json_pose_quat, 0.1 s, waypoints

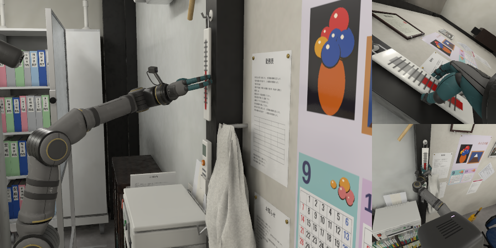R 531 67 630, 96 0 28, 0 -100 0, 46, tips 13 10 105, 17 69 105, 3 69 105. Camera 219 -1011 662, 23 96 -14, 97 -23 -1
{"arm": {"position": [0.531, 0.067, 0.630], "rotation": [0.002, 0.602, 0.000, 0.799], "gripper": 0.046, "thumb": [0.013, 0.010, 0.105], "index": [0.017, 0.069, 0.105], "middle": [0.003, 0.069, 0.105]}}

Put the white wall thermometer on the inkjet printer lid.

{"arm": {"position": [0.530, 0.068, 0.630], "rotation": [0.002, 0.604, -0.002, 0.797], "gripper": 0.031, "thumb": [0.015, 0.044, 0.095], "index": [0.017, 0.045, 0.100], "middle": [0.003, 0.056, 0.102]}}
